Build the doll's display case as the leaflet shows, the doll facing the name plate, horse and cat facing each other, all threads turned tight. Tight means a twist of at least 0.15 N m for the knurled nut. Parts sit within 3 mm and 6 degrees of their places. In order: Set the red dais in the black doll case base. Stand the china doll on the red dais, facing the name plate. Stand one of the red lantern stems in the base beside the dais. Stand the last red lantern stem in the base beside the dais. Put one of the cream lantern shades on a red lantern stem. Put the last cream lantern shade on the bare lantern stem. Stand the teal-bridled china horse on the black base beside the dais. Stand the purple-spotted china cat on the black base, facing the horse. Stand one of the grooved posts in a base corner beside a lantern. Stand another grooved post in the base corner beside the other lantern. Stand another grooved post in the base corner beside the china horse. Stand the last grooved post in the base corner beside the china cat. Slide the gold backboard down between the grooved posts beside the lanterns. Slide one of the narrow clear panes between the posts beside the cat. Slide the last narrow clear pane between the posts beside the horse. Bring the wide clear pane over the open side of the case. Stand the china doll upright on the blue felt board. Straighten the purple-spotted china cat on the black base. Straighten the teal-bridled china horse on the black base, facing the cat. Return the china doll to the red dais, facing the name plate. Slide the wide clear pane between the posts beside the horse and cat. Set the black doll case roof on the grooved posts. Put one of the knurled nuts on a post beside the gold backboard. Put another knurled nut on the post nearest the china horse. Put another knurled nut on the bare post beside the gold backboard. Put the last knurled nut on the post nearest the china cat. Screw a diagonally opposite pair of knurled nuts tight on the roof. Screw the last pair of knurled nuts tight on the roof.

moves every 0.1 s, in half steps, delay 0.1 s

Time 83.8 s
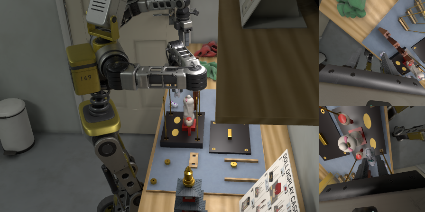C533 R504749665500600500401500515025e521690594 L517723745501600500538500408057e455682779

R497608504
R500604500
R500590500
R500570500
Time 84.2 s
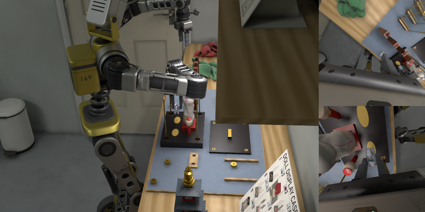C533 R504772666500600500401500514025e521702597 L517723745501600500538500408057e455682779

R500538500
hold
hold
hold
hold
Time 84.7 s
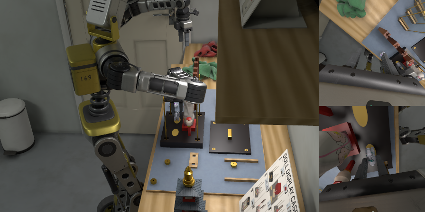C533 R504779666500600500401500514025e520707598 L517723745501600500538499408057e455682779

R500510500
R500520500
R500516500
hold
